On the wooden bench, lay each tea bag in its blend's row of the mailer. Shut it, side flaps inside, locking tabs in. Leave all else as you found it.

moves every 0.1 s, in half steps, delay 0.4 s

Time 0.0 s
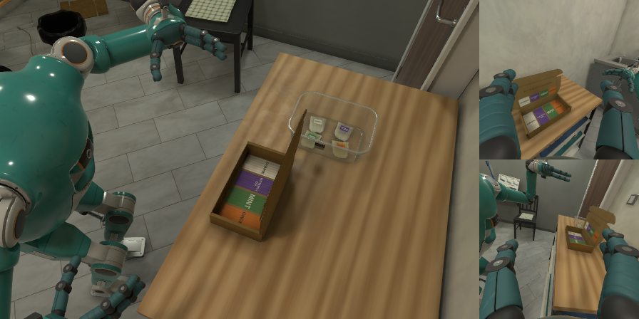C555 R437664297540507592589471464126t500425646i512574647m488574647e369717260 L473628397551507414414501449126t500575645i512426647m488426647e444680496

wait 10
B501502497
B503506490
B506512480
B509518470
B512524461
B515528454
B517531448
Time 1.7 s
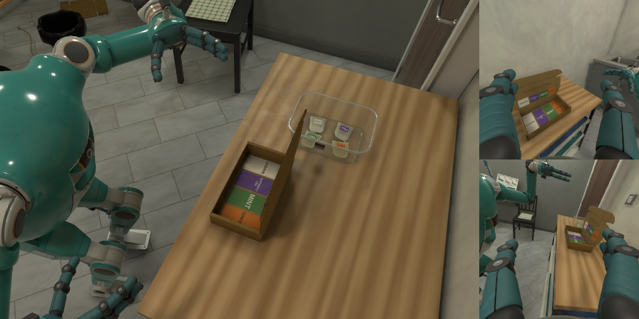C555 R436664297542507591588471462126t500425646i512574647m488574647e368717261 L474628396550507413413501450126t500575645i512426647m488426647e446680496

B518533445
B519534443
B519534443
B517532446
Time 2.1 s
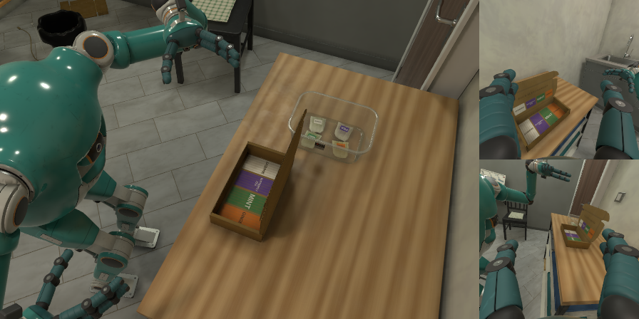C555 R430664298552507585582471451126t500425646i512574647m488574647e359717270 L480628393539507408408501461126t500575645i512426647m488426647e463680495

B516530450
B514526455
B512522463
B509517472
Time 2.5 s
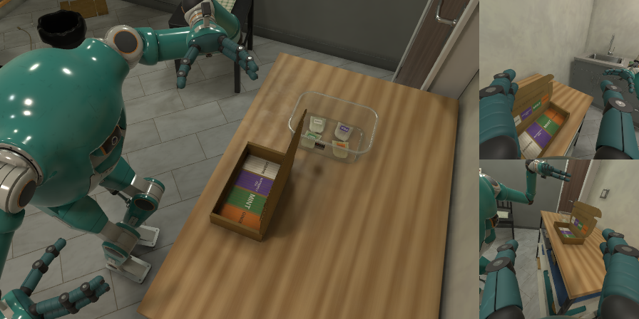C555 R424664302566507575573471438126t500425646i512574647m488574647e348717286 L489628386522507403402501478126t500575645i512426647m488426647e489680490

B506511481
B502505491
hold
hold
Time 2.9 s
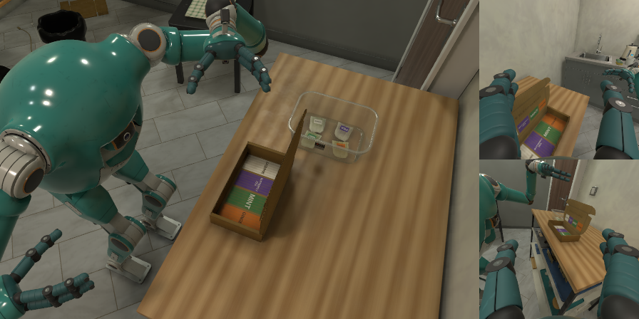C555 R419664305575507566564471429126t500425646i512574647m488574647e341717300 L494628380510507401400501490126t500575645i512426647m488426647e509680482

hold
hold
hold
hold
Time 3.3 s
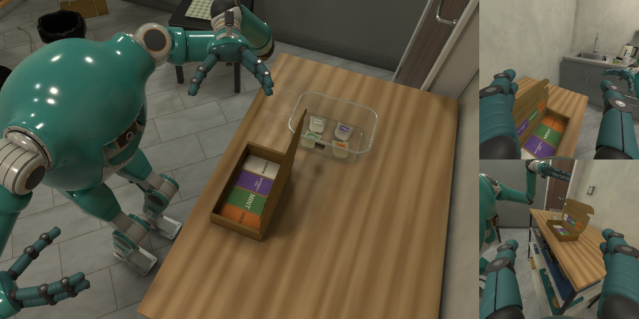C555 R417664305577507564563471428126t500425646i512574647m488574647e340717303 L495628379507507400400501493126t500575645i512426647m488426647e514680480

L504502507500496504500t500493500i500507500m500507500
L512506516501490509500t500488500i500512500m500512500
L521512530503480517500t500489500i500511500m500511500
L529518543504472526500t500491500i500511500m500511500
L538522554506464534500t500493500i500511500m500511500
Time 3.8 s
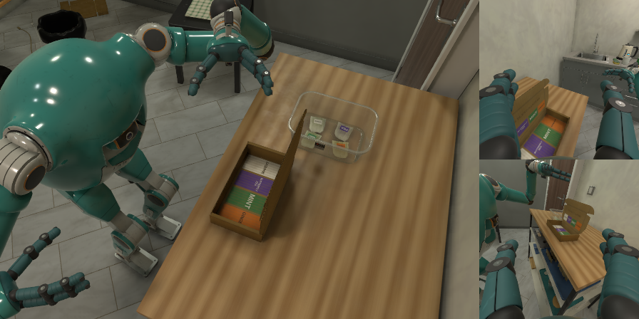C555 R417664305577507564563471428126t500425646i512574647m488574647e340717303 L495628379507507400400501493126t500575645i512426647m488426647e514680480

L543526563507460538500t500494500i500511500m500511500
L544526564506458541500t500494500i500511500m500511500
L546526563506456541500t500494500i500511497m500511497
L550528563508454540500t500493500i500511493m500511493
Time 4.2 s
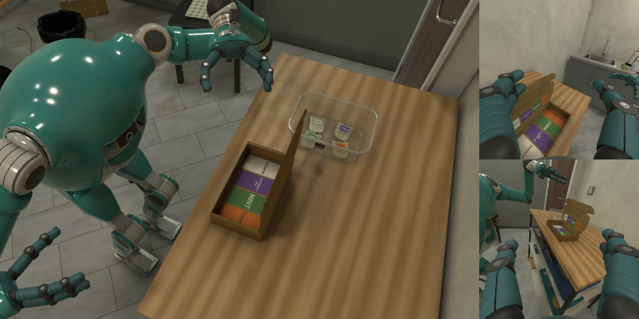C555 R417664305577507564563471428126t500425646i512574647m488574647e340717303 L500631385520510403403489479105t500562646i512440647m488440647e512680486

L554530561509454541500t500492500i500512487m500512487e487468529
L552530555507454542500t500491497i500510487m500510487
L553532548506456541500t500491493i500504493m500504493
L556536541508456540500t500491490i500502496m500502496
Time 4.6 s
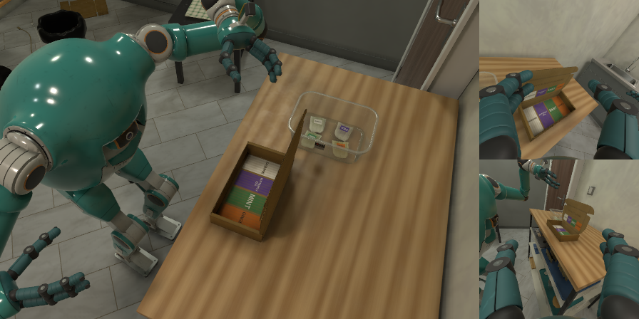C555 R417664305577507564563471428126t500425646i512574647m488574647e340717303 L510637399543524413421464450083t500554646i512454646m488454646e509675497

L559538534508456540500t500491488
L559538527507458538500t500496494
L559540520507458538500t500498496e503464493
L561542515507458538500t500498497e505460490
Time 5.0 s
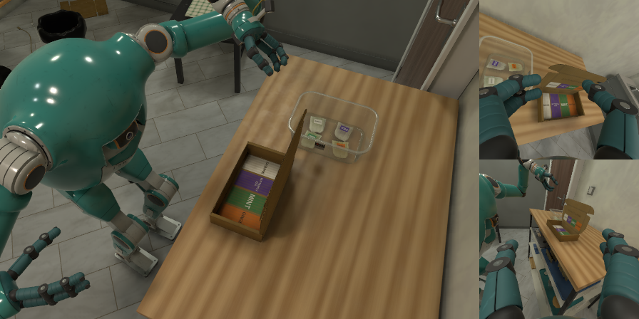C555 R417664305577507564563471428126t500425646i512574647m488574647e340717303 L522644411559545433456447427058t500543643i512467632m488467632e506668502

Re500502500 L562544509507458538500t500498500i500501500m500501500e511470477
Re500504500 L564548505507460538500t500496501i500504499m500504499e515476467
Re503502498 L568550503507460538500t500499499i500500499m500500499e518478463
L560544503505462535500i500499500m500499500e517484459
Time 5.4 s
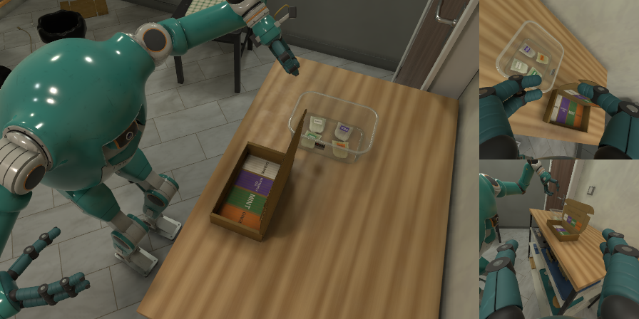C555 R418664305577507564563471428126t500425646i512574647m488574647e340717303 L535653418560566455498445416050t500535633i512468631m488468631e506661502

L550538502505468527500e513486464
L536528501504478518500
L522516501502486511500
L509506499500494504500
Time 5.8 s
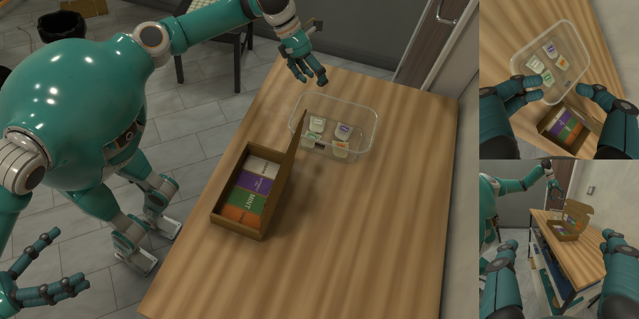C555 R417664305577507564563471428126t500425646i512574647m488574647e340717303 L548664420548584477539455420044t500532632i512470630m488470630e509655496

L503502501
hold
hold
L508504498498494501500t500497499i500504500m500504500
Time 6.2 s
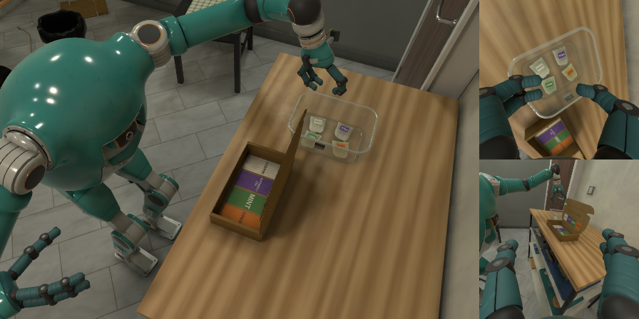C555 R418664305577507564563471428126t500425646i512574647m488574647e340717303 L556671421537592487560466428047t500533630i512469631m488469631e511654489

L518512496496486505500t500489499i500511500m500511500
L533524492494476509500
L547534488492466514500t500496500i500505500m500505500
L557546486493460519500t500499500i500503500m500503500
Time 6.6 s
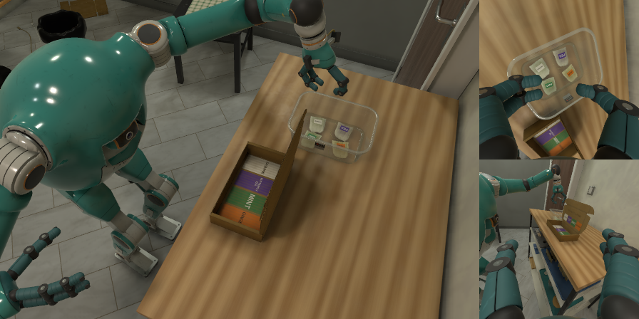C555 R417664305577507564563471428126t500425646i512574647m488574647e340717303 L557671421537592487561466428047t500533630i512469631m488469631e511654489

L557556486495460522500
L539564490501472528500t500498500
L520570495507488531500t500501500i500501500m500501500e512508446
L510572496509496530500t500498499i500503499m500503499e506502456
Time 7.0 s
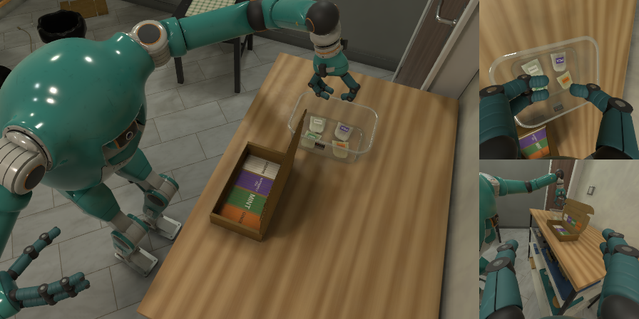C555 R417664305577507564563471428126t500425646i512574647m488574647e340717303 L565677419531595490577469444028t500524629i512478631m488478631e513656484

L503570498508500525500t500499500i500501500m500501500
L502562499506500517500t500497499i500502499m500502499
L502552499505500511500t500499500i500499500m500499500
L500536500501500506500
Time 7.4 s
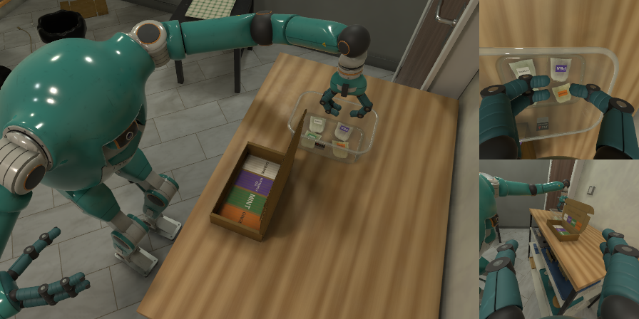C555 R418664305577507564563471428126t500425646i512574647m488574647e340717303 L572692417511599497590489458026t500523629i512480631m488480631e516659471

L498524501t500500501i500499501m500499501
L491512505
L485502509t500504500i500495500m500495500
L485494509t500514501i500488500m500488500
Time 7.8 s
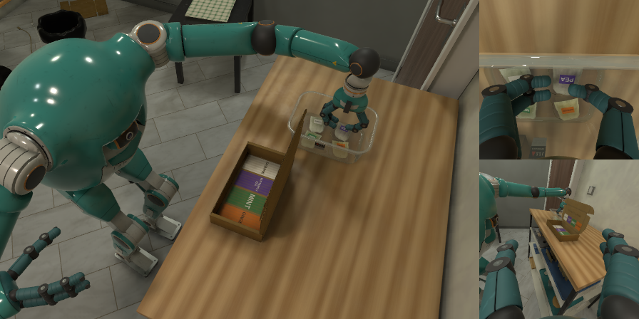C555 R418664305577507564563471428126t500425646i512574647m488574647e340717303 L572704417498600501591502458023t500521629i512481630m488481630e517662464

L488490507t500515501i500489500m500489500
L497488502t500510501
L503490498t500502500
L509494495t500498500
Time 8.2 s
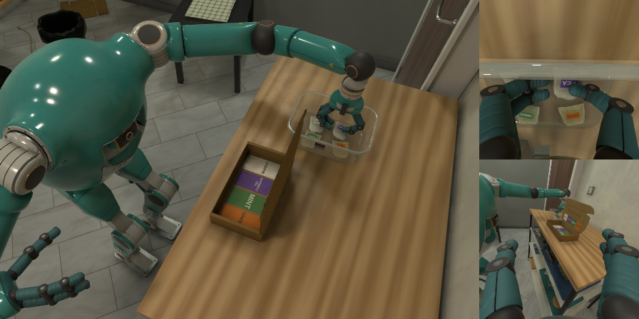C555 R417664305577507564563471428126t500425646i512574647m488574647e340717303 L569706418498600501591502458028t500523629i512478631m488478631e517664467

L511498495t500497499
L514500496
L511504495
L507510496
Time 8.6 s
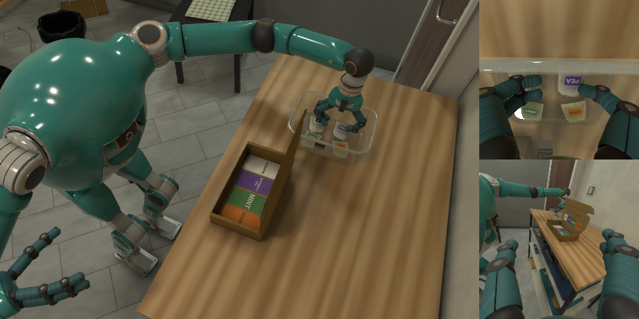C555 R417664305577507564563471428126t500425646i512574647m488574647e340717303 L569704419498600501591502458049t500535630i512469631m488469631e517663468

L503516498
L501520502
L500520500
L500514500
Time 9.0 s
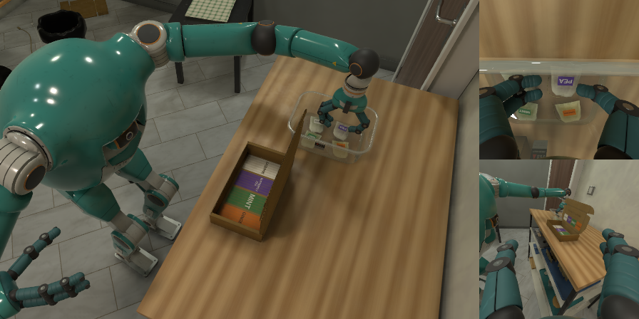C555 R417664305577507564563471428126t500425646i512574647m488574647e340717303 L571705418498600501591502458047t500533629i512469631m488469631e517662465

hold
hold
Lt500496500i500505500m500505500
hold
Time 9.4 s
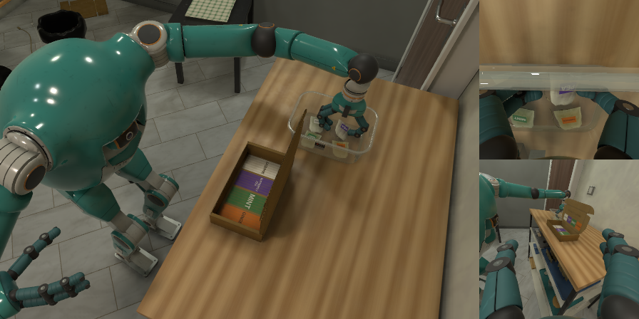C555 R417664305577507564563471428126t500425646i512574647m488574647e340717303 L572708418498600501591502458047t500533629i512469631m488469631e517664465

Lt500494500i500505500m500505500
Lt500495500i500505500m500505500
Li500505500m500505500
Li500505500m500505500
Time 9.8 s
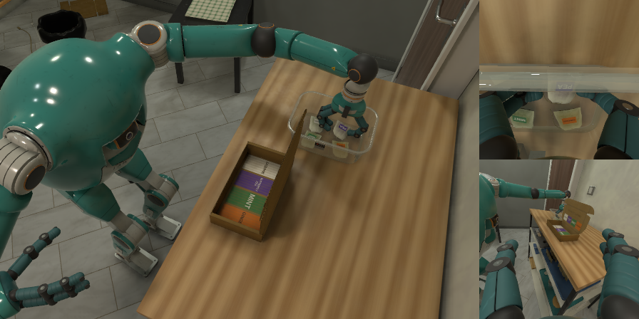C555 R417664305577507564563471428126t500425646i512574647m488574647e340717303 L572709418498600501591502458043t500531629i512470630m488471630e517664465

Lt500498500i500505500m500505500
Lt500497500i500505500m500505500
Li500505500m500505500
Lt500496500i500505500m500505500
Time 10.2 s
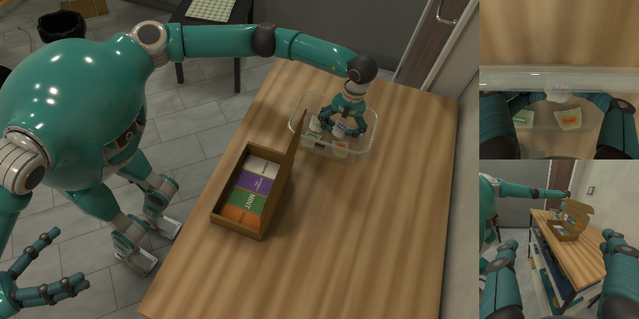C555 R417664305577507564563471428126t500425646i512574647m488574647e340717303 L572709418498600501591502458032t500526629i512476630m488476630e517664465

Li500505500m500505500
Lt500496500i500505500m500505500
Lt500495500i500505500m500505500
Li500505500m500505500
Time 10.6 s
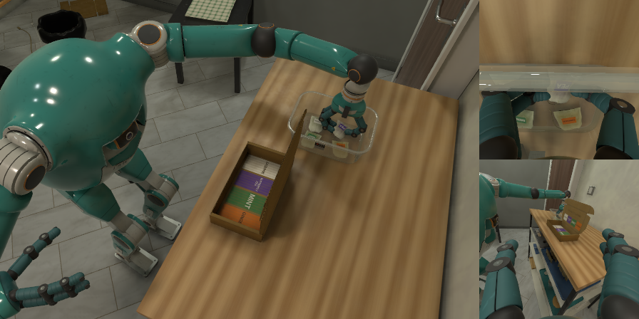C555 R417664305577507564563471428126t500425646i512574647m488574647e340717303 L572709418498600501591502458025t500524629i512481630m488482630e517665465

Lt500495500i500505500m500505500
Lt500499500i500505500m500505500
Li500506500m500506500
Lt500501500
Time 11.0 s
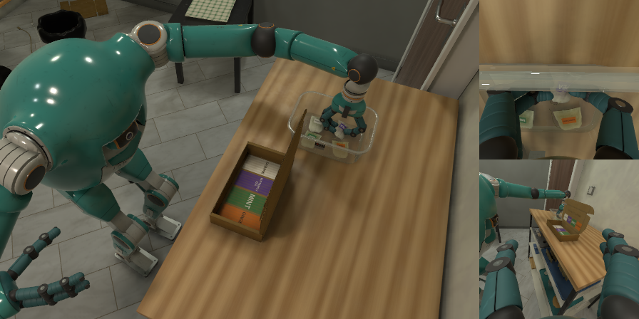C555 R417664305577507564563471428126t500425646i512574647m488574647e340717303 L572709418498600500591502458017t500521629i512486631m488486631e517664465

Li500506499m500506499
Li500506499m500506499
Li500506499m500506499
Lt500499500i500506500m500506500
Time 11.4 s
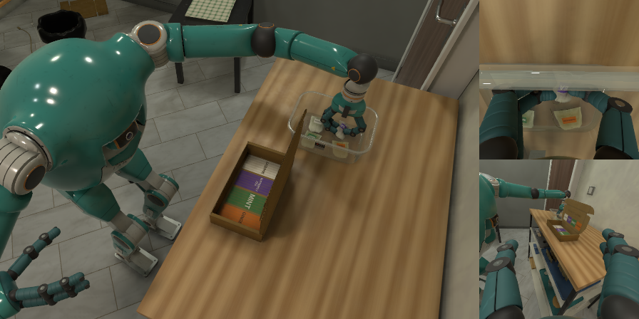C555 R417664305577507564563471428126t500425646i512574647m488574647e340717303 L572708418498600501591502458013t500521630i512490631m488491631e517664465

Li500506500
Lt500494499i500502499m500502499
Lt500491497i500503497m500504497
Lt500488496i500505496m500506496
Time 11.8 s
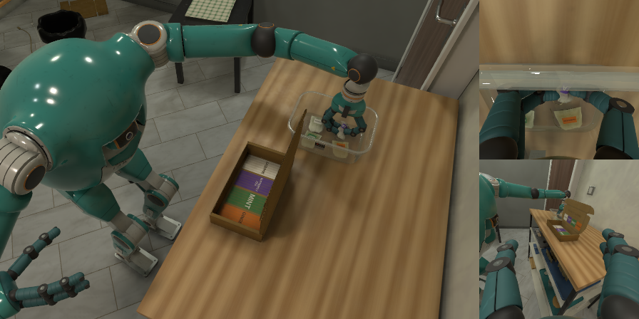C555 R417664305577507564563471428126t500425646i512574647m488574647e340717303 L572708418498600501591502458010t500522630i512494631m488495631e517664465

L500500500
L498486501
L498470501499500498500i500506497
L498456501500500496500t500491496
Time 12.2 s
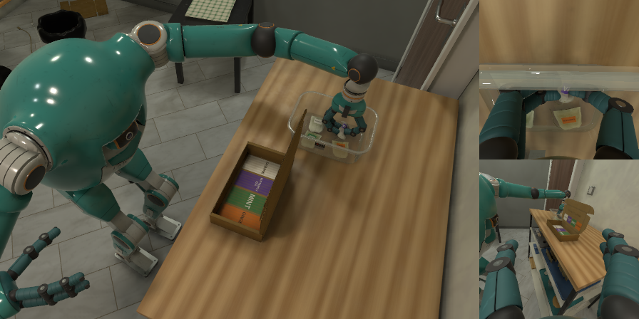C555 R417664305577507564563471428126t500425646i512574647m488574647e340717303 L572708418499600500591502458007t500520630i512496631m488496631e517664465

L498444501496500490500m500506497
L498434501494500483500
L497430502493500476500m500506497
L496432500491500470500
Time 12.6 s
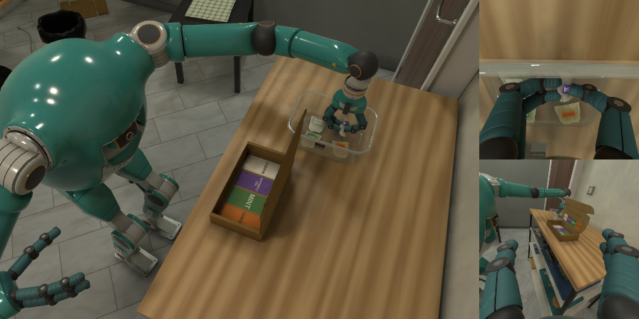C555 R418664305577507564563471428126t500425646i512574647m488574647e340717303 L572704418499600500591501458005t500519631i512496630m488497631e517663465

L497442502491500470500t500490495
L498460501494500478500
L498478501495500489500i500506498
hold
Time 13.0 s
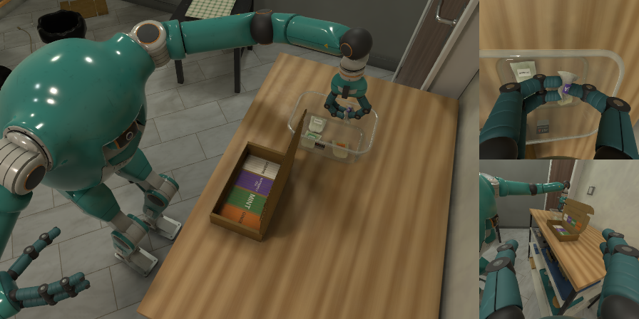C555 R417664305577507564563471428126t500425646i512574647m488574647e340717303 L572690418514599496590485458004t500518631i512496630m488498630e516658471

L500500500m500506498
hold
Li500507497
Lm500506497
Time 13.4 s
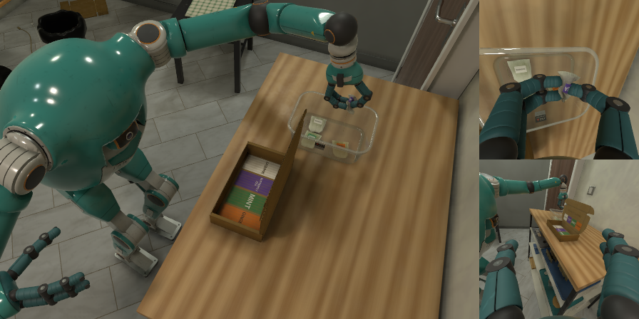C555 R417664305577507564563471428126t500425646i512574647m488574647e340717303 L571682418528596491587471459004t500518631i512496631m488498630e515655478

hold
hold
hold
hold
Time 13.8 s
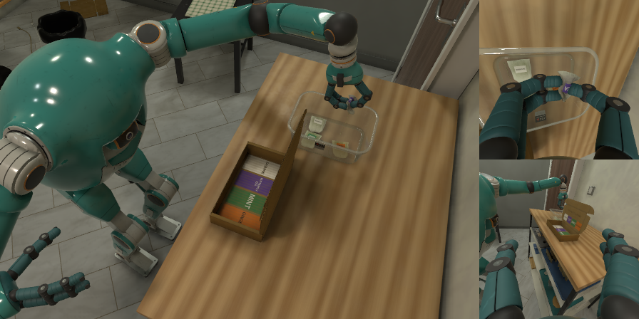C555 R417664305577507564563471428126t500425646i512574647m488574647e340717303 L571682418528596491587471459003t500518632i512497631m488498631e515655478

hold
Lt500489494
hold
hold
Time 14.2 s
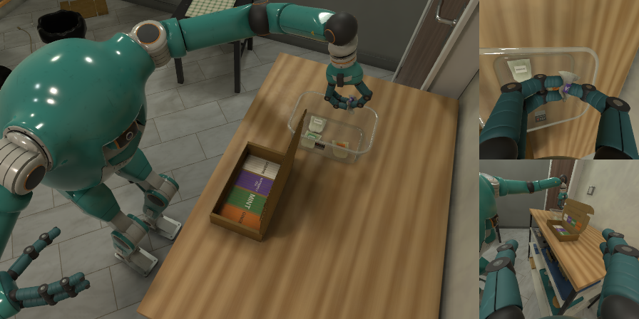C555 R417664305577507564563471428126t500425646i512574647m488574647e340717303 L571682418528596491587471459003t500518632i512497631m488499631e515655478

hold
hold
hold
hold
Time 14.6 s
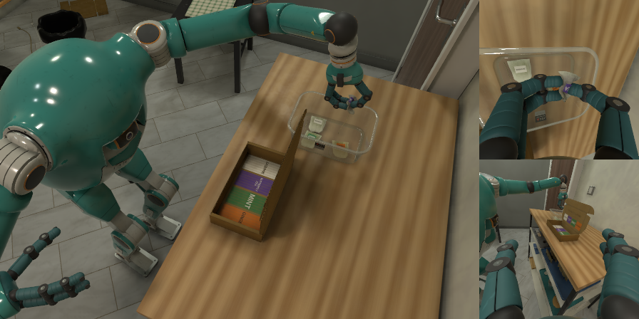C555 R417664305577507564563471428126t500425646i512574647m488574647e340717303 L571682418528596491587471459003t500518632i512497631m488499631e515655478

hold
hold
L500488500
L498474501
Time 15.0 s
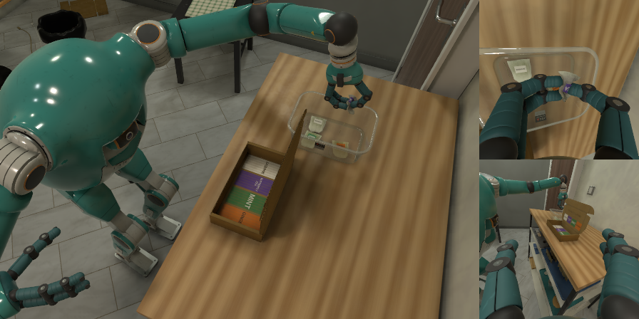C555 R417664305577507564563471428126t500425646i512574647m488574647e340717303 L571682418528596491587471459003t500518632i512497631m488499631e515655478

L483464499499500498500
L460462496
L424466495496500498500e487480536
L392478491493500497500e482480551
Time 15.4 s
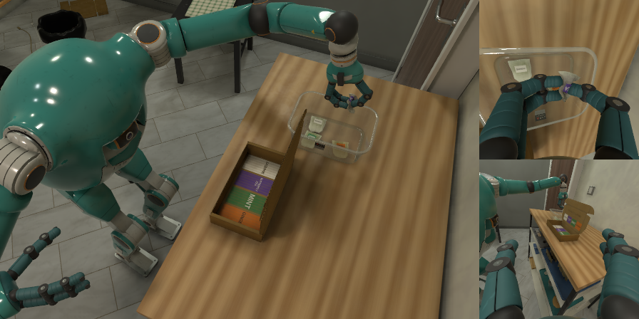C555 R418664305577507564563471428126t500425646i512574647m488574647e340717303 L571680418528596491587471459003t500518632i512497631m488499631e515655478

L376486494493498497500e480486552
L378488493493498500500
L386492483493500500500
L393498471496500500500e493476504
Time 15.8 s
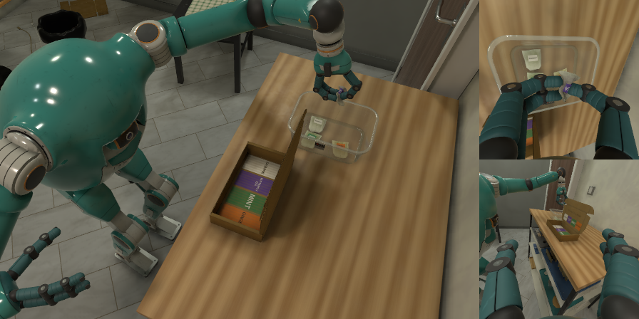C555 R418664305577507564563471428126t500425646i512574647m488574647e340717303 L559673417530595489586468460003t500518632i512497631m488499631e513651482

L404504458498498501500e503476482
L414508445498498501500e512480458
L426518428e517480431
L436524415501498502500e516476420
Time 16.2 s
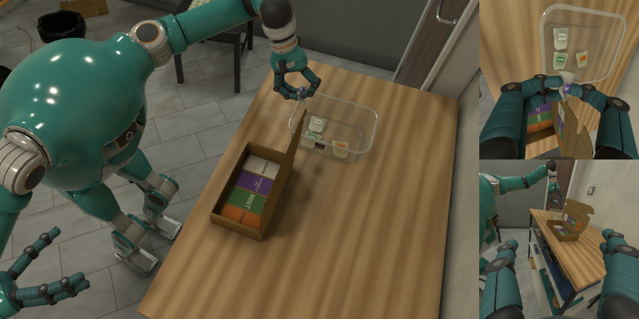C555 R417664305577507564563471428126t500425646i512574647m488574647e340717303 L534670414532593484585464462003t500518632i512497631m488499631e510649490

L446530404e514480400
L453534400504498502500e512492389
L461532406e506500395
L468526421501498502500
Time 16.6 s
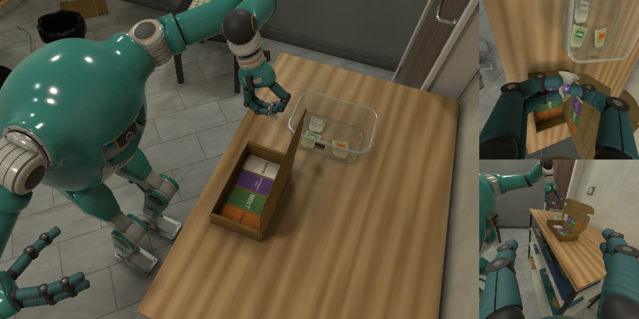C555 R418664305577507564563471428126t500425646i512574647m488574647e340717303 L516673401533593484586464464003t500518632i512497631m488499631e512644481

L475518445
L485510467
L493504485
L500502496
